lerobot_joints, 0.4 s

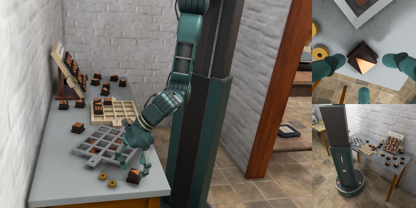R joints -23 9 101 -38 -94 -116, 445 80 58, 0 0 -100, -65 76 0, 61, tips 0 -39 153, 33 19 153, -34 20 153. Torso joints 733. Base. Camera 1059 562 637, -75 -52 -41, -60 79 9
{"j1.pos": -22.7, "j2.pos": 8.8, "j3.pos": 100.6, "j4.pos": -37.9, "j5.pos": -94.0, "j6.pos": -115.9, "grip.pos": 41, "thumb_x.pos": 0.0, "thumb_y.pos": -38.9, "thumb_z.pos": 152.8, "index_x.pos": 33.5, "index_y.pos": 19.3, "index_z.pos": 152.7, "middle_x.pos": -33.8, "middle_y.pos": 19.5, "middle_z.pos": 152.8, "t1.pos": 732.9, "forward.pos": 0.0, "left.pos": 0.0, "turn_left.pos": 0.0}

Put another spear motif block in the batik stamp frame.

{"j1.pos": -22.5, "j2.pos": 8.7, "j3.pos": 99.8, "j4.pos": -37.6, "j5.pos": -93.1, "j6.pos": -115.1, "grip.pos": 40, "thumb_x.pos": 0.0, "thumb_y.pos": -35.9, "thumb_z.pos": 152.9, "index_x.pos": 31.1, "index_y.pos": 17.9, "index_z.pos": 152.7, "middle_x.pos": -30.9, "middle_y.pos": 17.8, "middle_z.pos": 152.9, "t1.pos": 732.8, "forward.pos": 0.3, "left.pos": 0.0, "turn_left.pos": 0.0}
